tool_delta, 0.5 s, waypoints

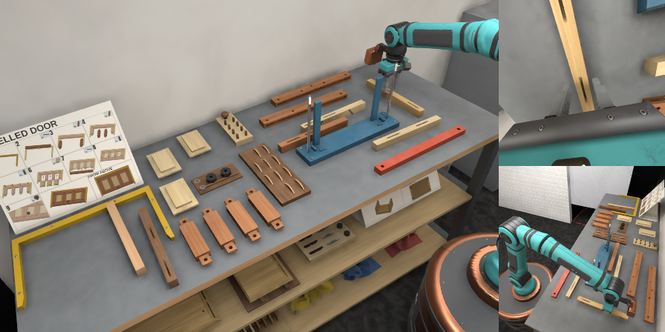R 508 865 1422, 0 100 0, -88 0 -48, 40. Base. Camera 915, -5 66 75, 100 8 0

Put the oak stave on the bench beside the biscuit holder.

R499500531500500501500 B500500500
